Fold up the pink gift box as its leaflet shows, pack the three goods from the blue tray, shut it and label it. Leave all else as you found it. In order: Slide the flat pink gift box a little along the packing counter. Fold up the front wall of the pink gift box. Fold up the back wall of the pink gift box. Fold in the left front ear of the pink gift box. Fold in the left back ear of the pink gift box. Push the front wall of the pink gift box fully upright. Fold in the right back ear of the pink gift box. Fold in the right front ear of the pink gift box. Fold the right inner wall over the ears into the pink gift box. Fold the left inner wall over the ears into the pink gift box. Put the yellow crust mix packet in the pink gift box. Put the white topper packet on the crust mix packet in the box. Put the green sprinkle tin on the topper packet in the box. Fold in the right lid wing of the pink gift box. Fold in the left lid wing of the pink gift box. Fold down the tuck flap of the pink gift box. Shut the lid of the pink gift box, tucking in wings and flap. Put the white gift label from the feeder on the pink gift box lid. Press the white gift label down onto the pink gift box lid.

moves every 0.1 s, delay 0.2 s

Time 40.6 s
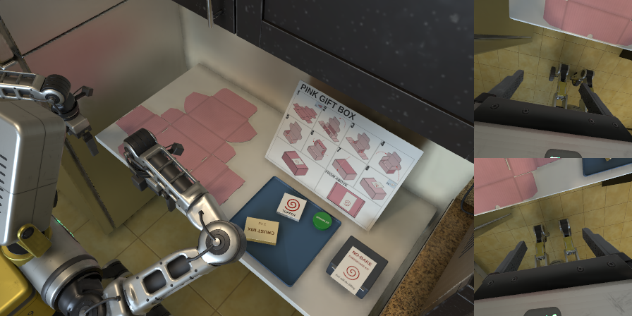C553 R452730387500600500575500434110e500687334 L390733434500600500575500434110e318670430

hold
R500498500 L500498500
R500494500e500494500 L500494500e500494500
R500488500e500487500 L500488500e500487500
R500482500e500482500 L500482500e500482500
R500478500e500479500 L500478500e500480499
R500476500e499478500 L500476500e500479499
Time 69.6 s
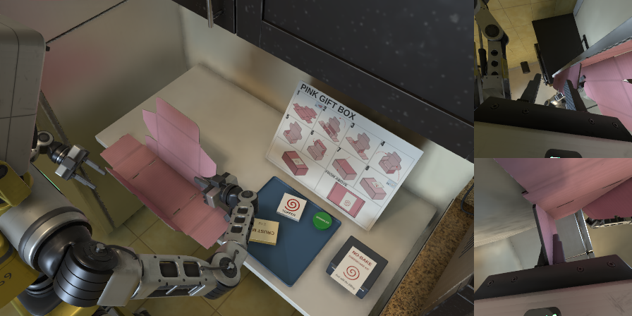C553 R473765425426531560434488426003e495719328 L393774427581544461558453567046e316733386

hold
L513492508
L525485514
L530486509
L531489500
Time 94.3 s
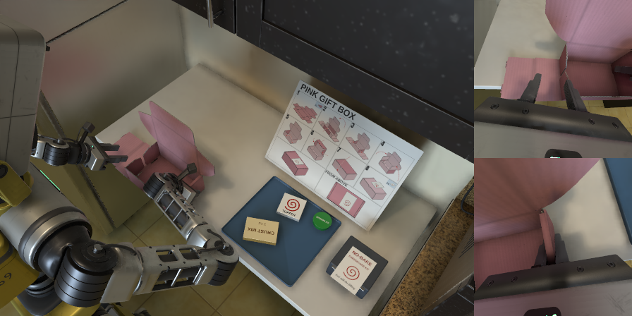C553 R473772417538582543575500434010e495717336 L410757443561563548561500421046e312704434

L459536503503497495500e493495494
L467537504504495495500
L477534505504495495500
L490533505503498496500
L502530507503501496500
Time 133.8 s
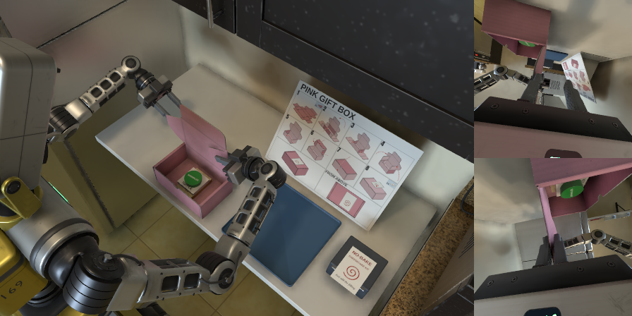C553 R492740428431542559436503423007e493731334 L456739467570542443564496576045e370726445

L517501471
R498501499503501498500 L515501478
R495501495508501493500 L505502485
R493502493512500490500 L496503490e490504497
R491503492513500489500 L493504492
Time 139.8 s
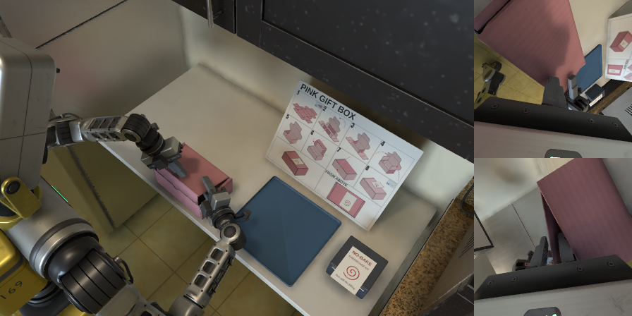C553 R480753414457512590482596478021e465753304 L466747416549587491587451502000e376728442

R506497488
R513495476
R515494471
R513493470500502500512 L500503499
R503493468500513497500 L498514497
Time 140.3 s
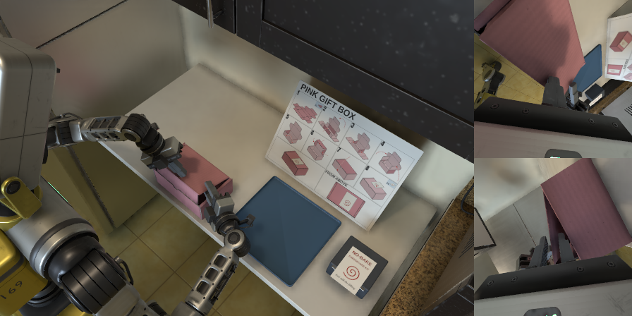C553 R484751407458512590482596478022e466752300 L466747416549586491587451502000e376728442

R494492465501524494500 L496525495
R490491463501529492500 L496527496
R494491463501530492500e428487462 L497523497e492506497
R502493465501526493500e436485475 L499514499
R511496467500521495500e453485484
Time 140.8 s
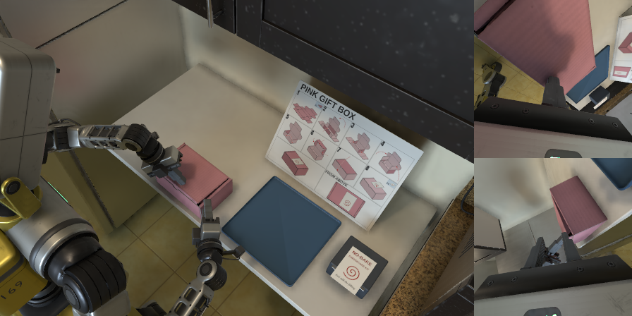C553 R484747388493514599484598485034e449749278 L465756414549586491587451502000e373731440

R524500470500514497500e479489489
R536502471501509498500e499495493
R545504471501507498500e509499496 L500501500
R548504470500508498500e512502500
R549504470500508498500
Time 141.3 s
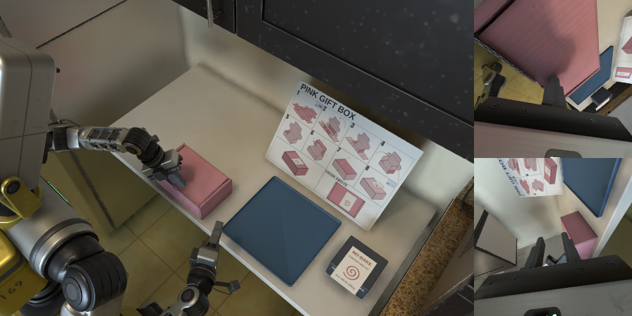C553 R496746371525512596488599490034e429742269 L465758414549586491587451502000e372732440

R550504470500508498500
R550504470500508498500
R549504469500508498500
R549504469500509498500
R549504470500509498500
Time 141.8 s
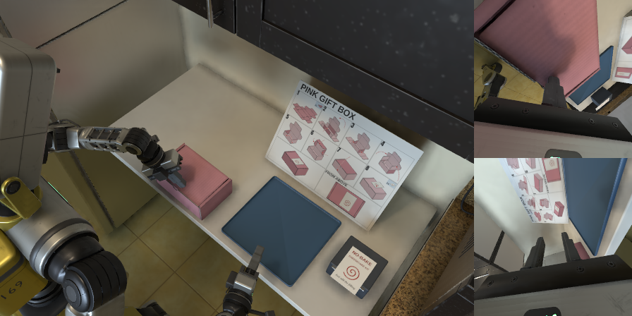C553 R524748354539511591491599492034e437744270 L465758414549586491587451502000e372732440

R549503470500508498500
R549504469500508498500
R549504469500509498500
R547504471500508498500
R542503475500507499500
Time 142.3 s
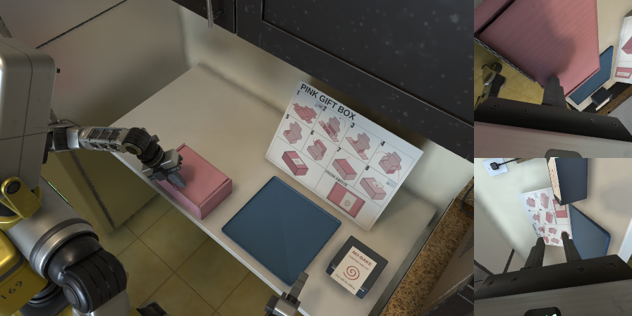C553 R552750337553508584494600494034e450746274 L465758414549586491587451502000e372732440

R533502479500506499500e522495503
R518501488
R506501496
hold
hold
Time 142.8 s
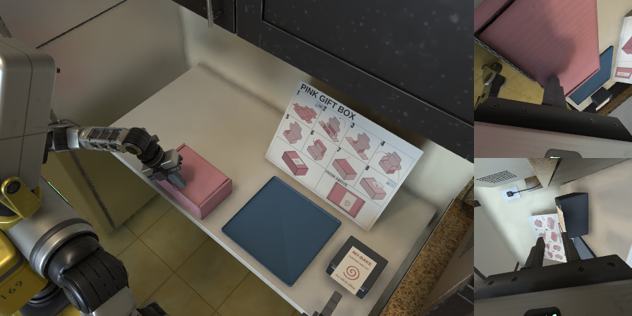C553 R569751327561507579495600495034e463745278 L465758414549587491587451502000e372732440

R505510509 L499489502507512501500
R511518517 L499478504514523502500
R515516521 L498476510516527502500
R516510521 L496480516516528502500
R514505519 L493486524517529502500
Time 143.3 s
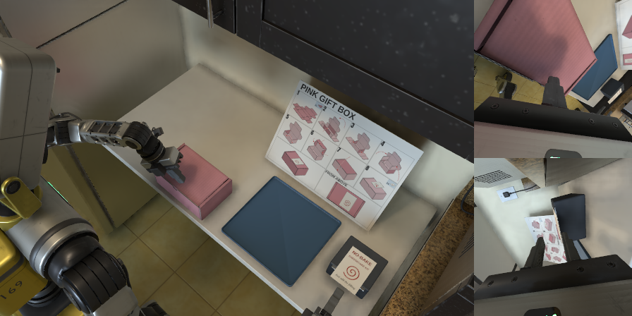C553 R572756332561507579495600495034e466746282 L464752415546589492585454476000e374727443

R512503516499500500466 L492490529517529502500
R507501509 L491493531516528502500
L491494531516528502500
L491495532517528501500
L491495530516527501500
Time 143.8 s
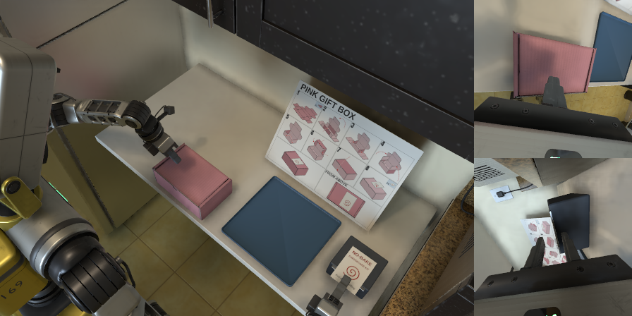C553 R578758340561507579496600494034e473746289 L460746430539592498559473424000e373715451

L494497518510517501500
hold
L500500500
hold
hold
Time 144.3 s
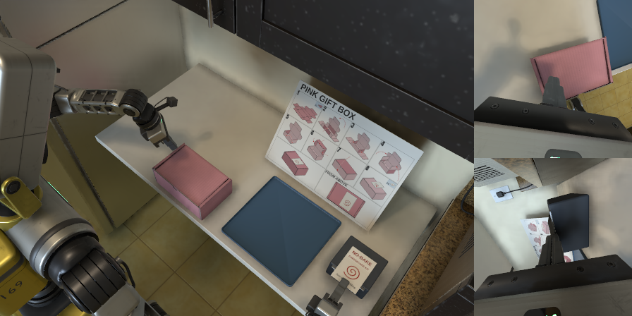C553 R578758340561507579495600494000e473746289 L457744440538593503532490406000e368709454

hold
Re501498497
Re502496493
Re502495490
R500495499e501495487
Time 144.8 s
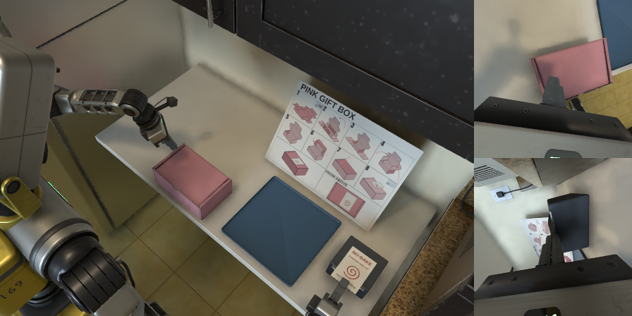C553 R578758340561507579495600494000e473745289 L457744440538593503532490406000e368709454

R498480498e499493482
R494468498e495491478
R488465502e492490475
R482469509
R474478519499500501500
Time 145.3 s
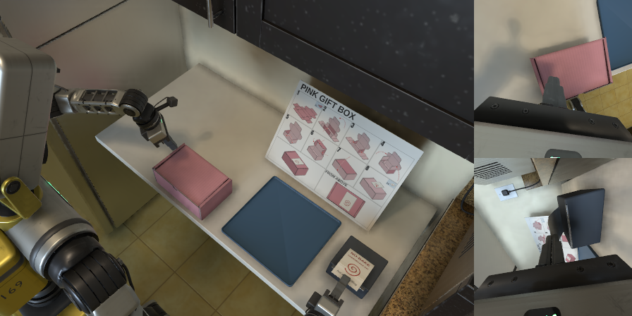C553 R577751339561507579495600494000e473742280 L457744440538593503532490406000e368709454

R469486526
R465492530499501501500
R465494531498501501500e516454464
R468495529499499501500e536433467
R472496526e541436484
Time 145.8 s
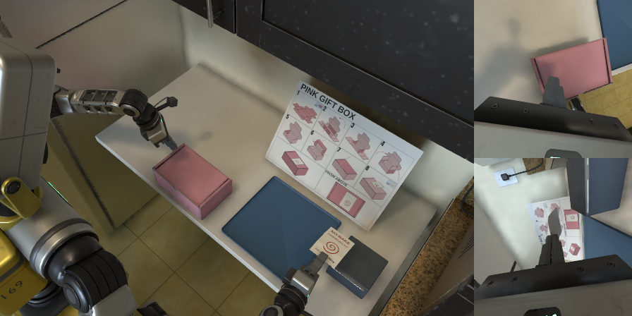C553 R562740350562510578494599492000e469734266 L457744440538593503532490406000e368710454

R473498525500501501500e536453500
R468496529499501501500e531468509
R465495532498501502500e525484515
R464496533
R463496533498500501500
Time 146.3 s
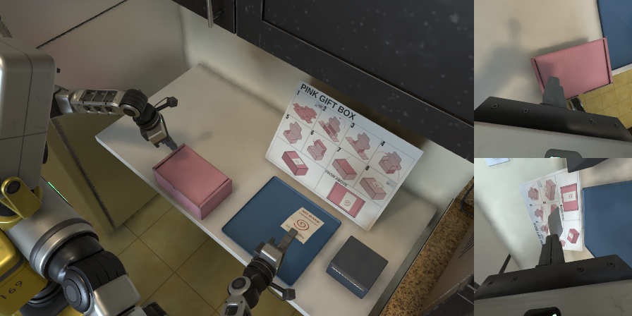C553 R544738365562513578492599490000e488705259 L457745440537593503532490406000e368710454

R462497534498500502500
R460498534
R458499532499500501500
R457500530
R456502527501499499500
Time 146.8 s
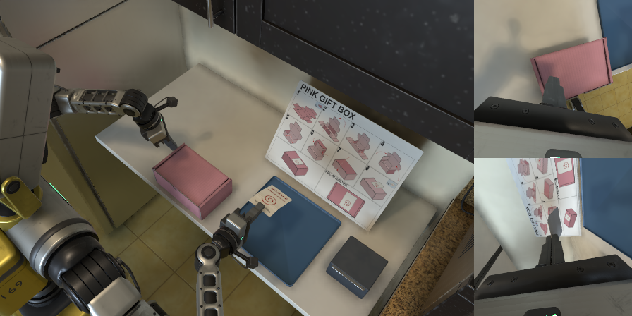C553 R521736385562517576489599488000e492717270 L457744440537593503532490406000e368709454

R455505524502499497500
R455506522503500497500
R455507521503500498500
R454508521503500498500
R454508521503500498500
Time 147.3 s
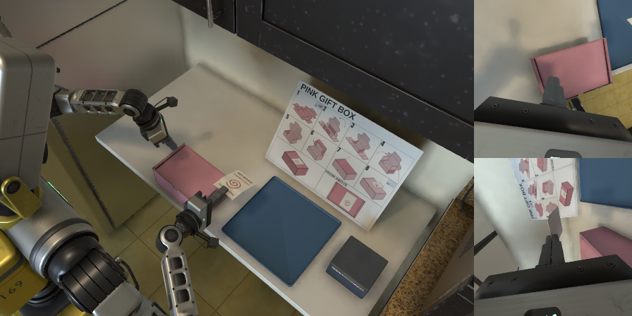C553 R496738399563513577492599490000e481740286 L457744440537593503532490406000e368709454

R455510523502499497500
R459512524502499497500
R467513523503500498500
R477512518502500499500
R489506509
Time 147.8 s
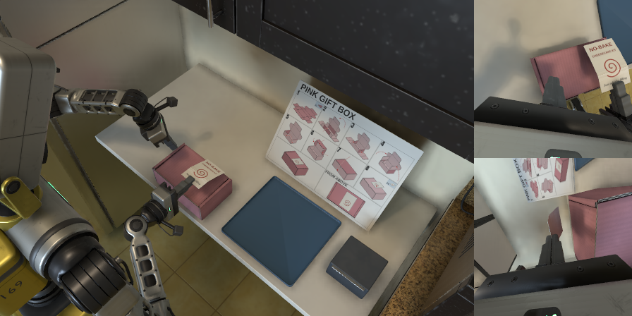C553 R471743411563506577497600495000e462753300 L457744440538593503532490406000e368709454

R497501502
hold
hold
R500508500 L515501493497501500500
R500515500 L530502485493503499500
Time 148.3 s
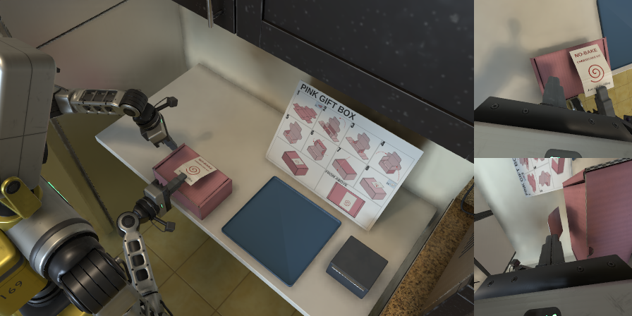C553 R467746414563505577497600497000e457755305 L457744440538593503532490406000e368709454

R500517499499499501500 L535503482492503499500e531501492
R498516498498499502500 L534503483493503499500
R497515497497500503500 L534502483493503499500
R498513497496500503500 L532504484493502499500
R499508499497500502500 L520514491495501499500
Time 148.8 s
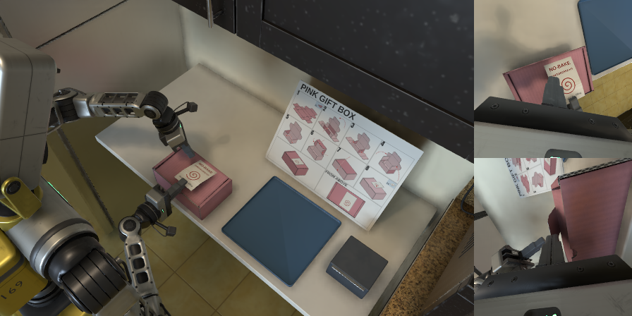C553 R466753414562507578495600494000e456755303 L473746432538592490527478406000e381710451

L507525497
L500529501
L500525501
L500515501
hold
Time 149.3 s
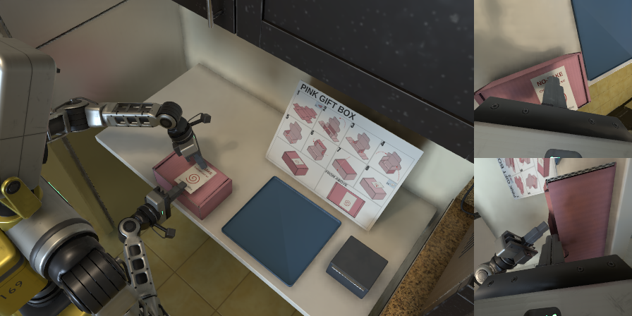C553 R466756413562511577493599491000e456755303 L480756429539591484526472407000e388715446

hold
R500497500500500500512
R500495500e503499501
R500497499
R498498498500499500500
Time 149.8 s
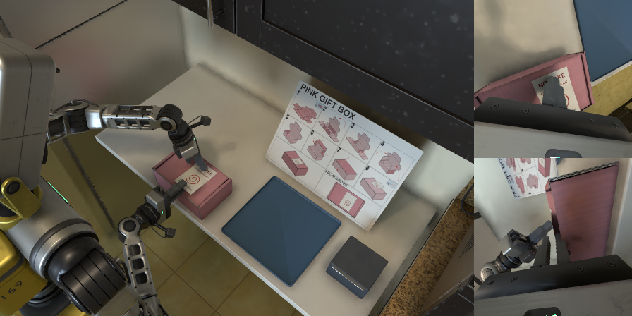C553 R466755413562511577493599491012e456755303 L480758429540590484525472407000e387716445

R492498491500492500500
R486498483500485500500
R484499480500482500500
R485501483500481500500
R490508490500481500500
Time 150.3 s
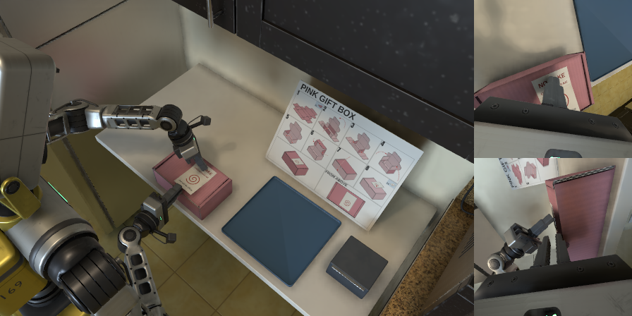C553 R462754408550511586494599490012e461752296 L480758429540590484525472407000e387716445

R496515497500483501500
R501519501500489500500
R504520504
R507519507500499500500
R508516509 L499504499
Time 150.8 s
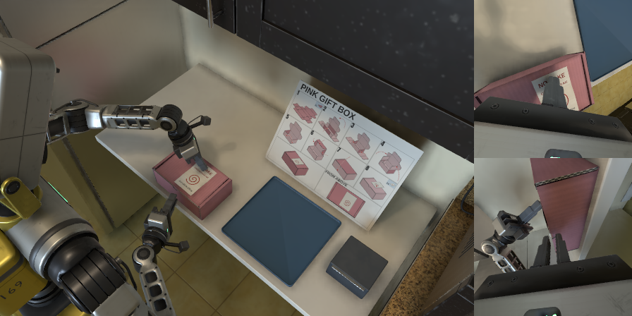C553 R458761404524512596497599489012e474744286 L480758429540590484525472407000e387716445

R506510506 L494504494
L488504488
L485505483
L484505483
L484505483
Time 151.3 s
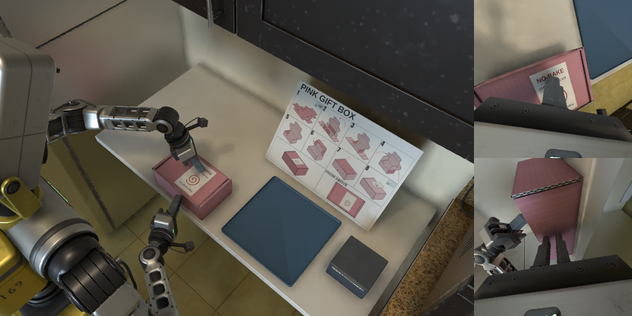C553 R461766407523511597497599489012e473745288 L477758426540590485525473407000e385717446

L484505482
L484505482
L484504483
L484504482e493501502
L485504484
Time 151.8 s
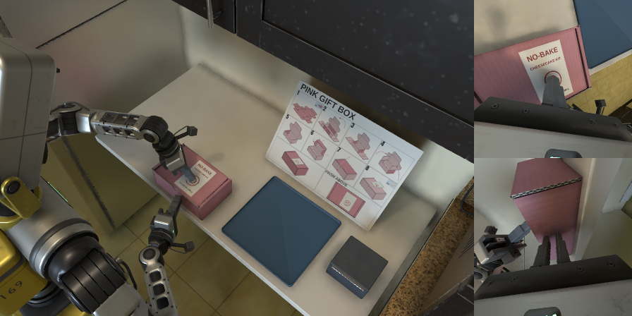C553 R461766407523511597497599489012e473745288 L471758419541590485526473407000e380719446

L490504489
hold
L497503497
hold
R501498500 L497500498500500501500
R504491493 L497489499502500500500
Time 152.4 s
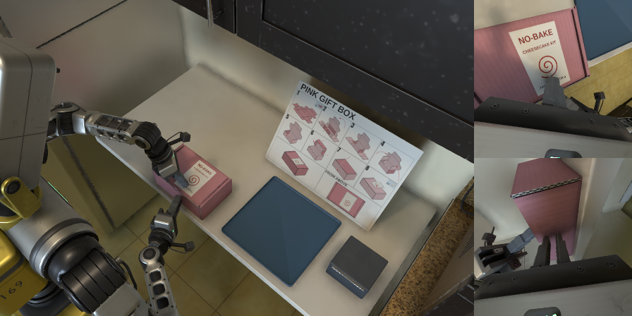C553 R461766407524512596497599489012e473745288 L466758413540590485526473407000e377720447

R507481485 L497474503505499498540
R513470482 L493463513508498496540
R520462482 L489460522509498496540
R528462482 L488465526509498496540
R536467481 L489473524507498497540
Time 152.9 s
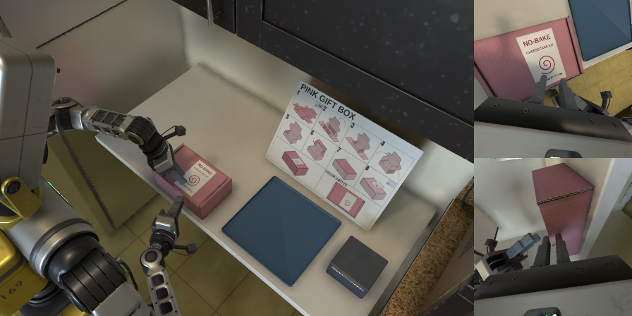C553 R464758402524512596497599489012e478740283 L464748415543590492526479406039e377716449

R542469480 L493485514504499499531
R544470480501500500540
R539474482501501500540 L500500500500500500500
R531479486500501500540
R518488492500500500540
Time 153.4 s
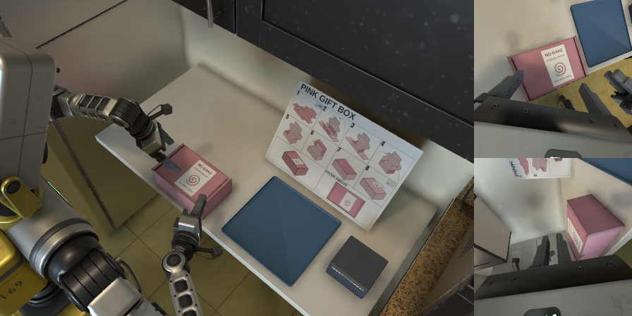C553 R485739391523512597497599489030e493716271 L459736425547588502528488405110e372709454

R506496498500500500540
R501500500500500500518
hold
hold
hold
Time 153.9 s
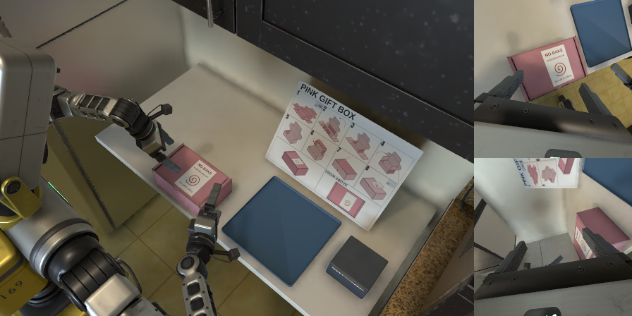C553 R493733387523512597496599489110e496704268 L459736425547588502528488405110e372710454

hold
hold
hold
hold
hold
